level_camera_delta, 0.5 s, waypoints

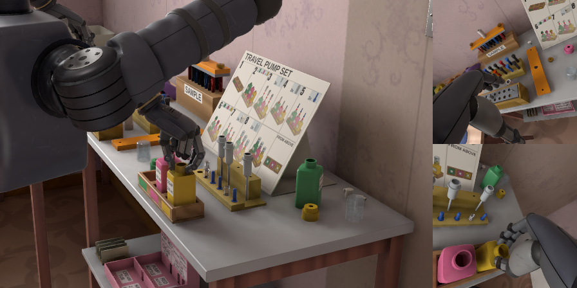R -64 481 1211, 3 100 3, 97 -2 -22, 19, tips 15 27 124, 24 60 126, 7 62 125, -10 43 56, -22 42 51. L -361 333 1592, 0 100 0, -73 0 -68, 96, tips 15 12 123, 21 -106 124, 4 -106 125, -13 -107 122, -28 -104 102. Base. Camera 1413, 0 34 94, 100 -1 0

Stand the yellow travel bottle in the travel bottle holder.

R500501500500500500524t501488500i500514499m500511500r500498506l500499503 L500500500 B500500500
